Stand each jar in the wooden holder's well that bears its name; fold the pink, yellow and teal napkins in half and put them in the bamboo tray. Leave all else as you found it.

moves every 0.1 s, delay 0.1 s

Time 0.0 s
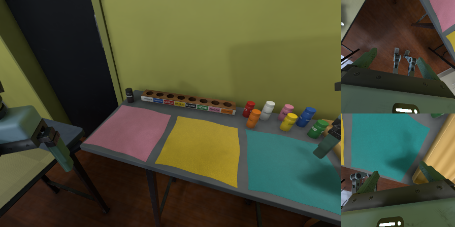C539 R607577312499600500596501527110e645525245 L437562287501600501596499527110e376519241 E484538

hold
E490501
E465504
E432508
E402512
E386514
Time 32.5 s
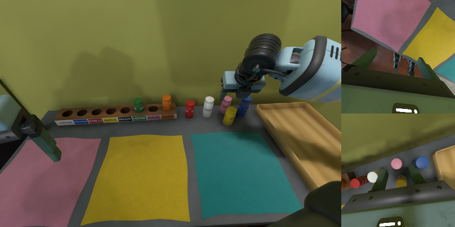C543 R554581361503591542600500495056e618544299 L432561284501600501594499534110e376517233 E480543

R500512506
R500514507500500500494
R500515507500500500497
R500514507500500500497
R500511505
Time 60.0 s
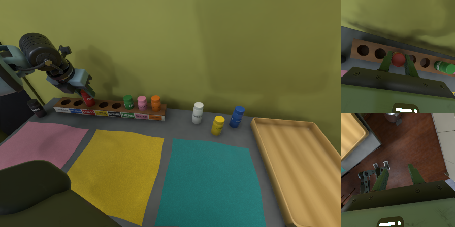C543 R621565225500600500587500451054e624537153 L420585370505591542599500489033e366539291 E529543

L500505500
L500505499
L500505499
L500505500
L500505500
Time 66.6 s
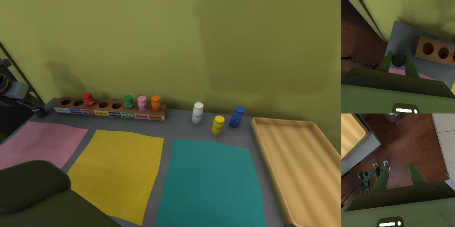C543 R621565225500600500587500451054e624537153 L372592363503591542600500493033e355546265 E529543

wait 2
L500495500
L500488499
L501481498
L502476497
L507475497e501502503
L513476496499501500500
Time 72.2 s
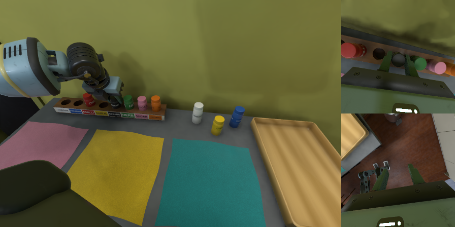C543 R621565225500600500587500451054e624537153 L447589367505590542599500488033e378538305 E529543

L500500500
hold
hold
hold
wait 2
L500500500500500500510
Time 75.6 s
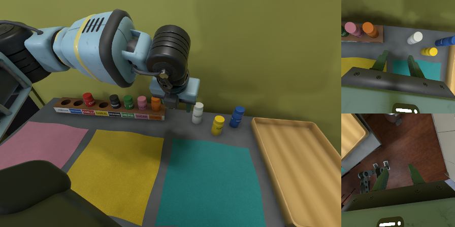C543 R621565225500600500587500451054e624537153 L508574339513591540595500469054e425527327 E529543

L539504488500503500500
L535506491500502500500
L531508494500502499500
L527510496
L522510498
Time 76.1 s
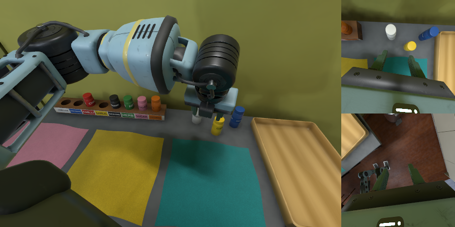C543 R621565225500600500587500451054e624537153 L528576333515591539593500464057e445528328 E529543

L518509499
L514508499
L510506500
hold
L501501500
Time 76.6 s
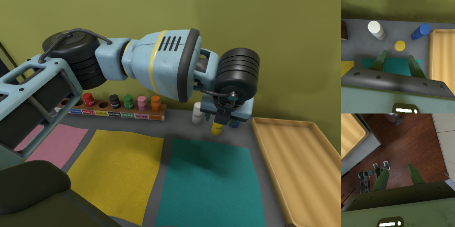C543 R621565225500600500587500451054e624537153 L537581332515591539593500464057e454530327 E529543

hold
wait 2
L501504503
L503508507500500500495
L505512511
L506514512500500500497
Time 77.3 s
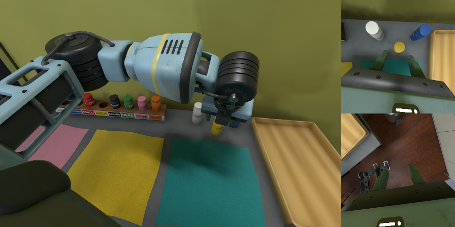C543 R621565225500600500587500451054e624537153 L538583334515591539593500464052e454531327 E529543

L505516511
L504515511500500500497
L503512508
L502510505
L501506503
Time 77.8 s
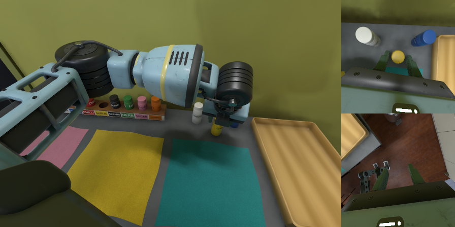C543 R621565225500600500587500451054e624537153 L540590339515591539593500464046e456536327 E529543

hold
hold
hold
L500500500500500500494
hold
L500500500500500500494
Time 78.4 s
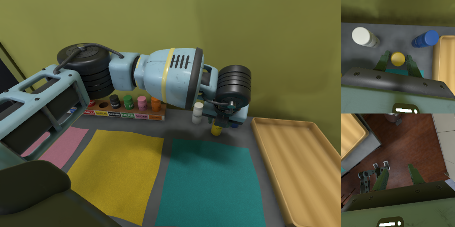C543 R621565225500600500587500451054e624537153 L540592340515591539593500464040e456536327 E529543

L500500500500500500494
hold
L500500500500501500494
hold
L500500500500500500494
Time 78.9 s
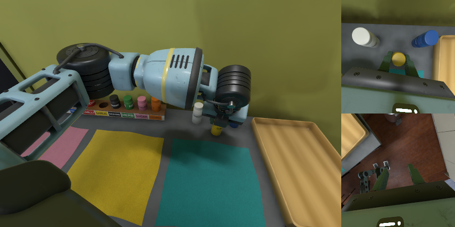C543 R621565225500600500587500451054e624537153 L540592340515591539593500463033e456536327 E529543

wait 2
L500494499
L499487498
L498480497
L496476496
L491474496500499500500
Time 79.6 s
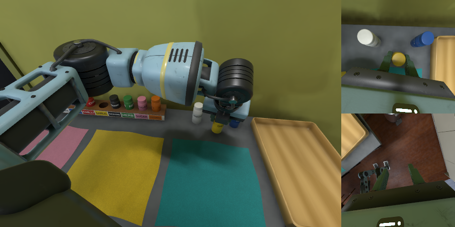C543 R621565225500600500587500451054e624537153 L540587339515591539593500463033e455534327 E529543

L486473497
L478478499500498500500e481485502
L471482501500497500500
L464489504500496500500
L459494505500496501500
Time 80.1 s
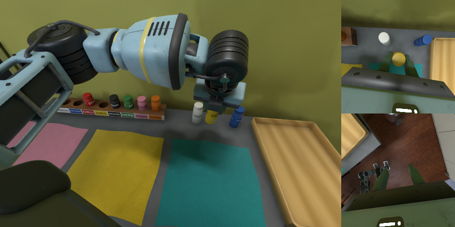C543 R621565225500600500587500451054e624537153 L531575338515591540594500466033e447527327 E529543

L456497506500496501500
L456497506500496500500
L456497506500495500500
L455497506500495500500
L456498506500496500500
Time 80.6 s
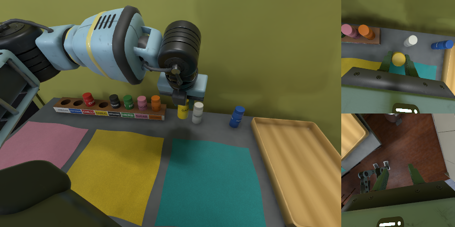C543 R621565225500600500587500451054e624537153 L507572341511590541597500474033e425527327 E529543

L456498506500496501500e458499489
L455497506500495501500
L456497505500495500500
L456497506499495500500
L456498506499496500500
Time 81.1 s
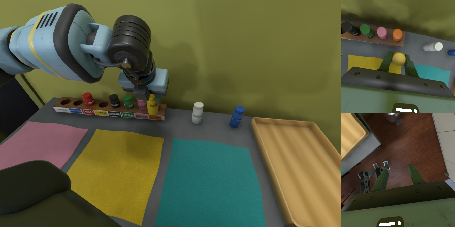C543 R621564225500600500587500451054e624537153 L483571344508590542598500482033e403528321 E529543

L456498507500497500500
L457498509500497500500
L458498511500497501500
L458499513
L458500515500499500500
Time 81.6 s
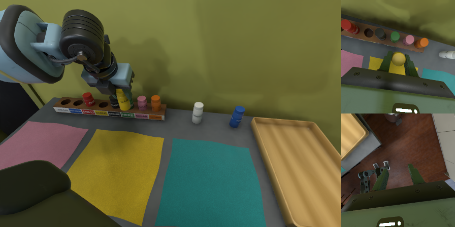C543 R621564225500600500587500451054e624537153 L460570349505591542599500488033e384532310 E529543

L459500516
L460499516
L462499517
L469502519
L480506521
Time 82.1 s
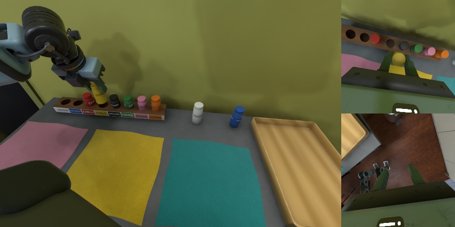C543 R621564225500600500587500451054e624537153 L438570357505591542599500489033e371536297 E529543

L492510522
L500513521
L503515514
L502515507
L501513503
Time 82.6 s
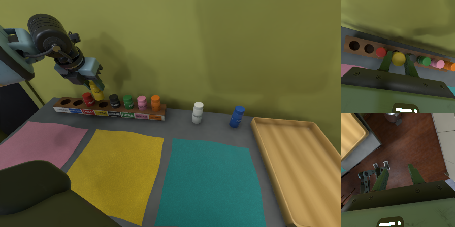C543 R621564225500600500587500451054e624537153 L433575368504591542599500489033e371537298 E529543

L500509501
L500506500
hold
hold
hold
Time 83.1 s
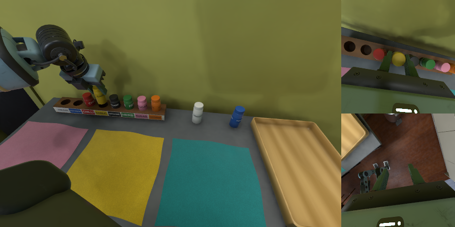C543 R621564225500600500587500451054e624537153 L433580369504591542599500489033e372538298 E529543

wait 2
L500501500
L500502500
L500504500
L500505500
L500506500
L499506500
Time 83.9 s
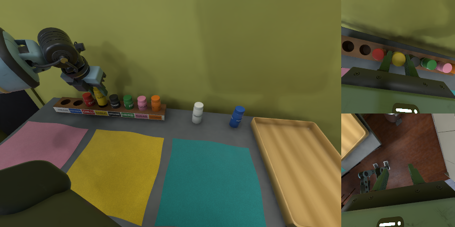C543 R621564225500600500587500451054e624537153 L433582369504591542599500489033e371538298 E529543

L499505500
L500505500
L501505500
L501506500
L500505500
